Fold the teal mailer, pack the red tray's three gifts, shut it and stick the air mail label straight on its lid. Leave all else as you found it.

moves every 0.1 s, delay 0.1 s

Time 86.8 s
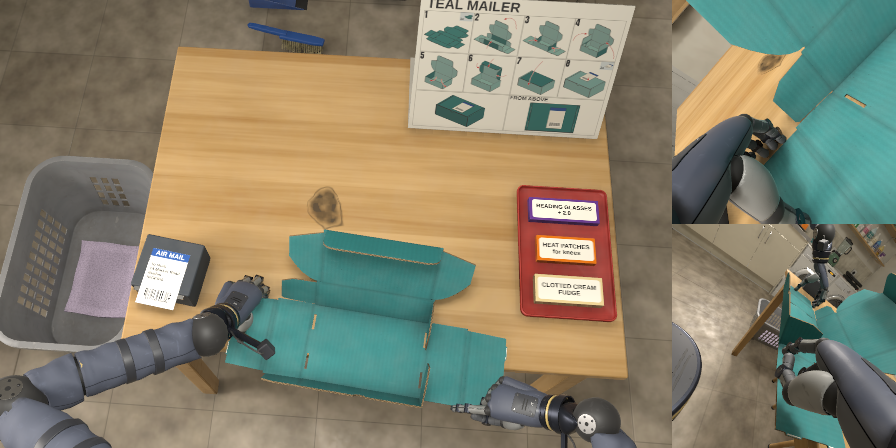C566 R574837307480598507408479533000t533578594i529610622m505541564r490537559l478537555e633789225 L462843356500600500463500407086t513507623i521406625m504407625r488411622l473412610e385767300

R498521497
R498525498
R499523501
R500517505
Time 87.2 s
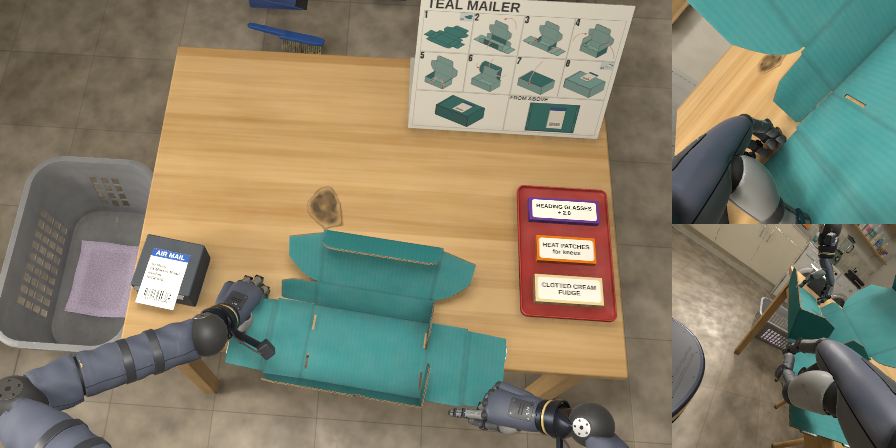C566 R574844305481598507408479533000t533578594i529610622m505541564r490537559l478537555e631792224 L462843356500600500463500407086t513507623i521406625m504407625r488411622l473412610e385767300

R501510509
R501505512
R501502515
R502500517
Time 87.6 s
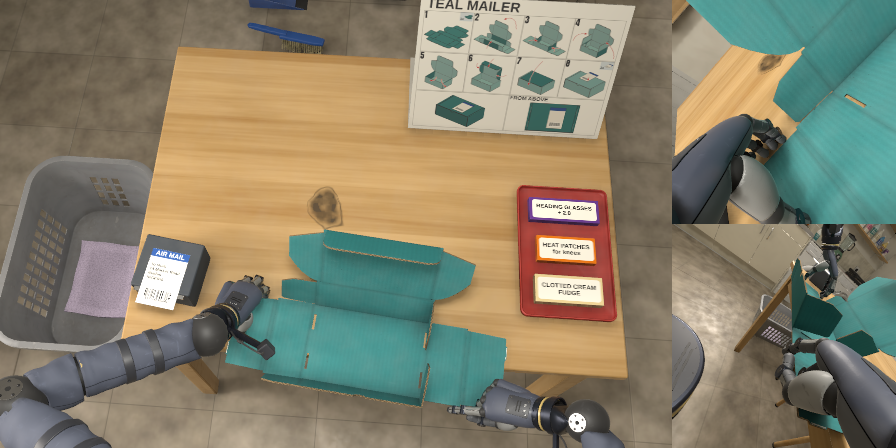C566 R574850308481598507408479533000t533578594i529610622m505541564r490537559l478537555e630795226 L462843356500600500463500407086t513507623i521406625m504407625r488411622l473412610e385767300

R502500517
R502500517i499501499
R502500517i498501499
R500496510 Li500499500m499498500r500492500l499491497
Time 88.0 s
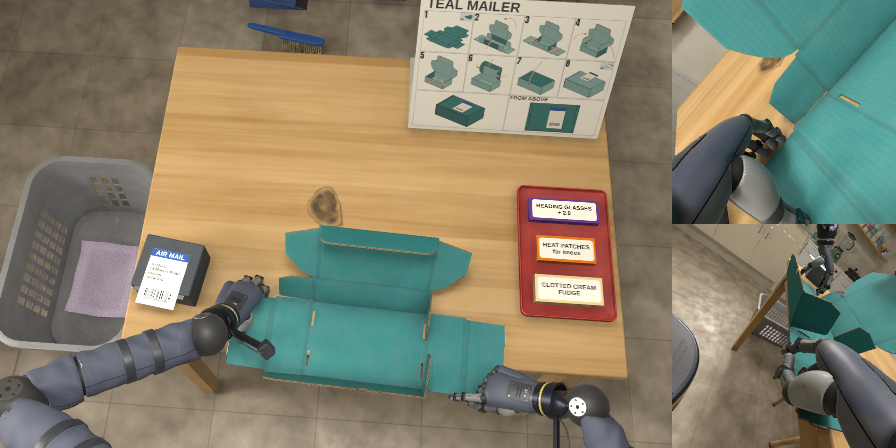C566 R576850315481598507408479533000t533578594i530609622m505541564r490537559l478537555e630797232 L462843356500600500463500407086t513507623i521406625m505407625r488411622l473412610e385767300

R499491499i498502499
R499481494
R499471495 Li501502500m500501500r500506499l500503501
R498465499500502501500i501500500 Li501500500m500499500r500500499l500498499
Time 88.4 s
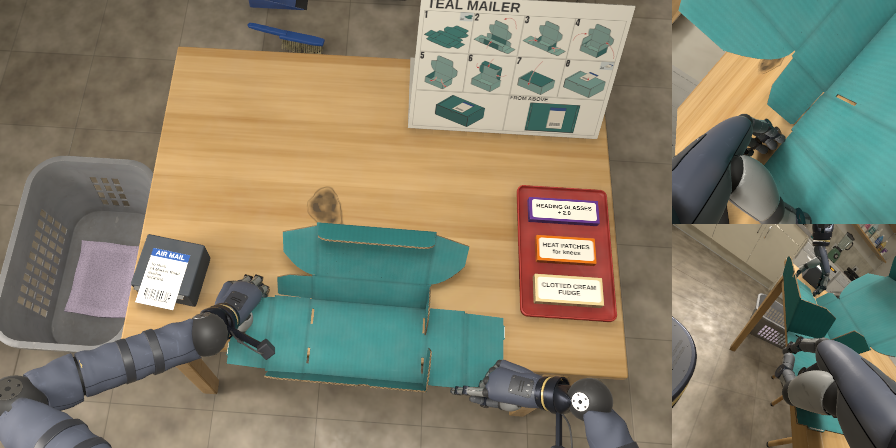C566 R576845316481598507408479533000t533578594i528610621m505541564r490537559l478537555e631796233 L462843356500600500463500407086t513507623i520405625m504406625r487404622l472405607e385767300

R495462502500505501500
R490460507500510501500
R485459513501514502500 Li501502501m500501501r500506500l500504501
R482459516501517503500
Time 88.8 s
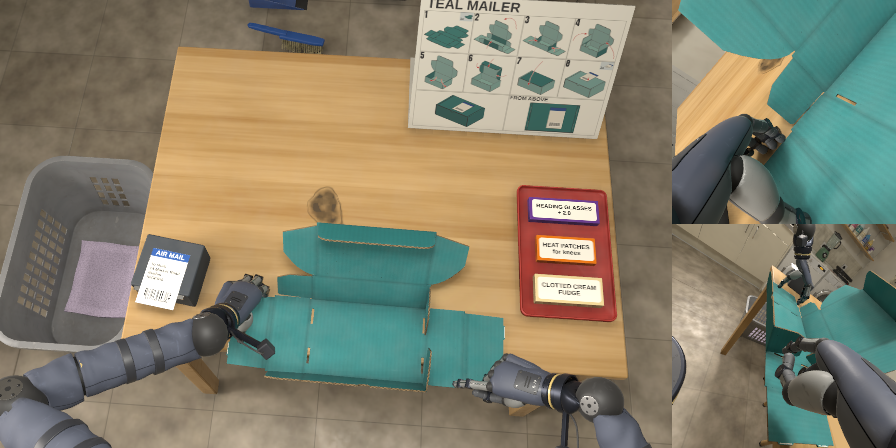C566 R574828316480598509411478541000t533578594i529610621m505541564r490537559l478537555e635790232 L462843356500600500463500407087t513507623i520404625m504406624r487405621l473405607e385767300

R481459516501517503500
R486471511501512502500 Li501500500m500499500r500494500l499492497
R494488505
hold
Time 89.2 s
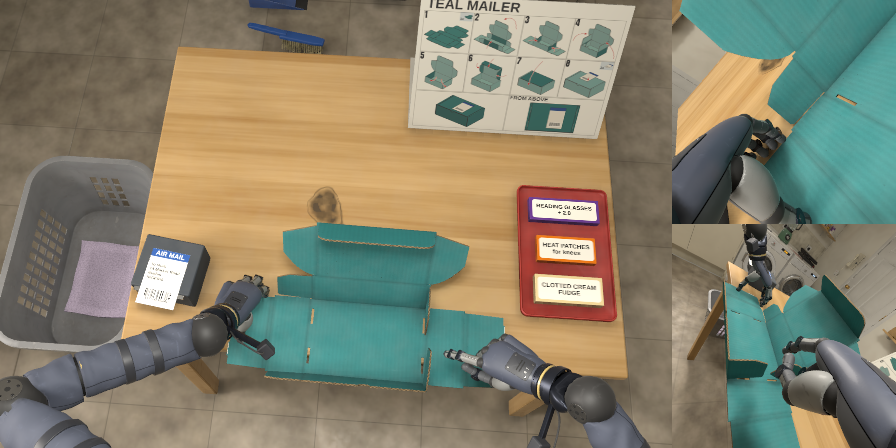C566 R567812322480597516423474559000t533578594i529610621m505541564r490537559l478537555e637787237 L462843356500600500463500407086t513507623i521405625m504406625r487410621l474412610e385767300

hold
R499501502 Li500502500m500501500r500508500l500505502
Rt499497504i499500501m500499502
Rt498479520i498499502m500499517 Li500500501m500499500r500501500l499500500
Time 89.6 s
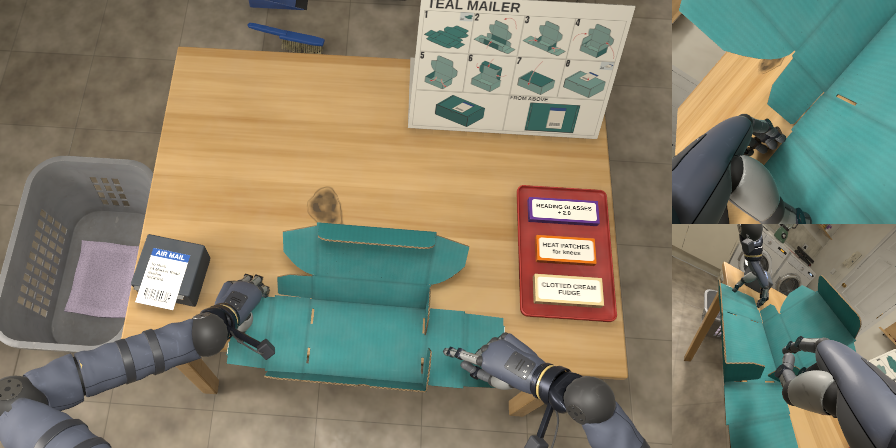C566 R567811322480597516424474559000t533578594i529610621m505541564r490537559l478537555e637787237 L462843356500600500463500407087t513507623i521405625m504406625r487405621l473406607e385767300

Rt492451531i496497503m500516546r500501503l501500501 Lr500494500l499494498
Rt486425526i496496503m500544557 Li500502500m500501500r500501500l500501500
Rt486434512i497496502m501564543r500502506l501502504
Rt489454499m501546519
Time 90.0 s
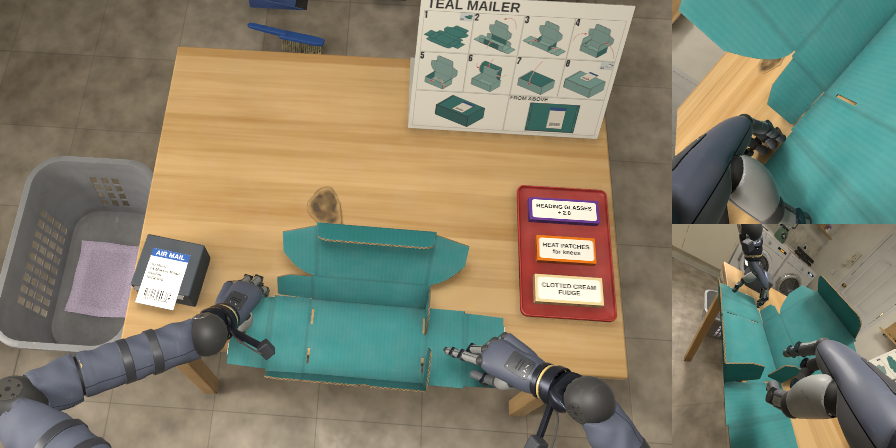C566 R567811322480597516424474559030t527535625i525608623m505552608r490538561l478537556e637787237 L462843356500600500463500407087t513507623i521404626m504406625r487406621l472406607e385767300

Rt494477496m501529502l500501503
Rm500512499
Rr500501501
Rt500502500i500498500m500500499
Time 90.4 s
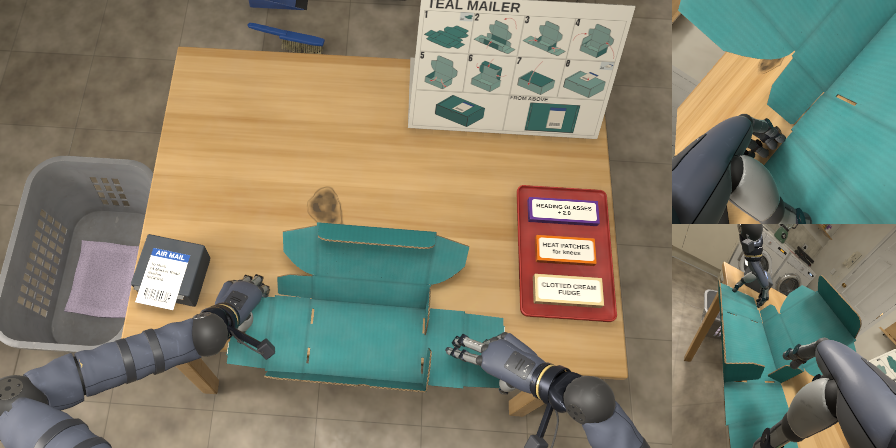C566 R567811322480597516424474559096t515489623i524606624m506604626r490540565l478539559e637787237 L462843356500600500463500407087t513507623i520405625m504406624r488411621l473410609e385767300

R488503507498502499500t500511501i500490501m500490499
R474507515495505498500t500516501i500487501m500488500e495516536
R466508521494507497500t500515500i500487500m500488500e476542546
R457508523494509496500t500513500i500488500m500488500e460553555
